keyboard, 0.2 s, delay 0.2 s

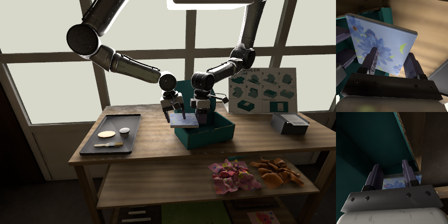R 145 358 684, 2 100 0, 1 0 -100, 45. L 31 348 680, 23 97 0, -97 23 -1, 62. Base. Camera 480, -1 43 90, 100 2 0

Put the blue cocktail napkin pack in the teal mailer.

R> d7 w4 q1 x1 L> d6 w2 q1 x2
